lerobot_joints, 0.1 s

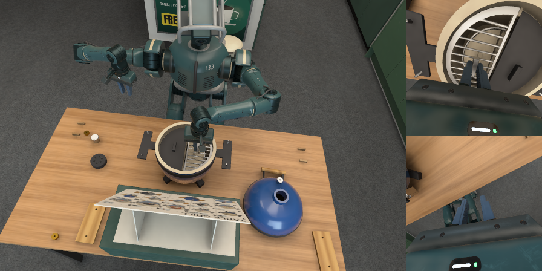R joints 118 80 -76 134 -56 115 -103, 254 -304 998, 1 0 -100, -26 -97 0, 28. L joints 109 19 -93 83 -73 96 -116, 483 54 958, 0 0 -100, 0 -100 0, 12. Torso joints 257. Base. Camera 1036 83 1879, -56 -1 -83, -10 99 5
{"right_j1.pos": 117.7, "right_j2.pos": 80.3, "right_j3.pos": -75.9, "right_j4.pos": 133.7, "right_j5.pos": -56.4, "right_j6.pos": 114.9, "right_j7.pos": -103.4, "right_grip.pos": 25, "left_j1.pos": 109.0, "left_j2.pos": 19.4, "left_j3.pos": -92.5, "left_j4.pos": 82.5, "left_j5.pos": -72.7, "left_j6.pos": 95.9, "left_j7.pos": -116.1, "left_grip.pos": 11, "t1.pos": 256.9, "forward.pos": 0.0, "left.pos": 0.0, "turn_left.pos": 0.0}

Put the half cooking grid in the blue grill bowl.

{"right_j1.pos": 117.7, "right_j2.pos": 80.3, "right_j3.pos": -75.9, "right_j4.pos": 133.8, "right_j5.pos": -56.4, "right_j6.pos": 114.9, "right_j7.pos": -103.3, "right_grip.pos": 25, "left_j1.pos": 108.7, "left_j2.pos": 19.5, "left_j3.pos": -92.7, "left_j4.pos": 82.9, "left_j5.pos": -73.0, "left_j6.pos": 95.5, "left_j7.pos": -115.9, "left_grip.pos": 0, "t1.pos": 257.0, "forward.pos": 0.0, "left.pos": 0.0, "turn_left.pos": 0.0}
